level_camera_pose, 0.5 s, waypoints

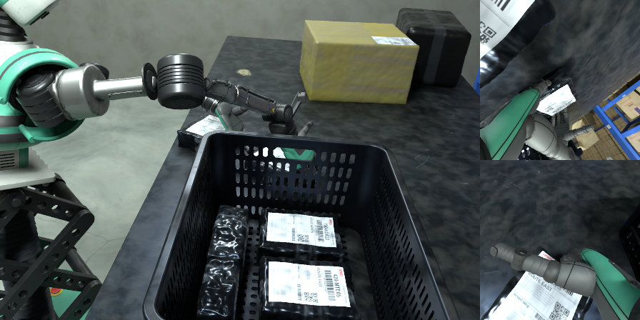R 190 684 1187, -10 80 59, 81 41 -42, 77, tips 119 14 59, 21 105 124, 4 106 125, -13 106 122, -28 93 107. L 87 606 1299, 84 -26 -48, -23 -97 11, 96, tips 15 12 123, 27 -143 97, 4 -155 101, -18 -146 96, -35 -118 92. Camera 747, 2 50 87, 100 -4 0
R548671547490580559581541458077t500500500i500500500m500500500r500500500l500500500 L522651575584474452477403511096t500500500i500500500m500500500r500500500l500500500

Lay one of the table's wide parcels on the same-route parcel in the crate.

R543671551490580559581541458057t505508484m500499500l501499501 L526651571584474452477403511096i500499499m501500500r499501501l499499499
